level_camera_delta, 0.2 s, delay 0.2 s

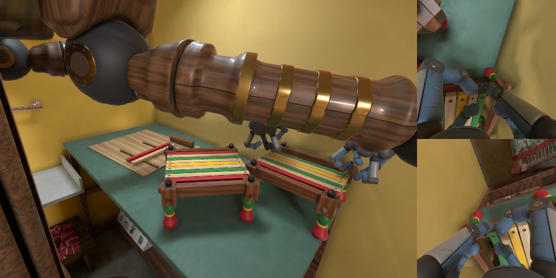R 532 361 603, 9 99 10, -93 5 35, 7, tips 0 8 174, 34 0 132, 0 34 132, -34 0 132. L 275 359 838, 26 93 27, -29 -19 94, 7, tips 0 -8 175, 34 0 132, 0 -34 132, -34 0 132. Base. Camera 517, 1 37 93, 100 -3 0

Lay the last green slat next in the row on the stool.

R476483522500500500507t500492505i500500500m500500500r500500500 L524483477500500500508t500507504i500500500m500500500r500500500 B500500500
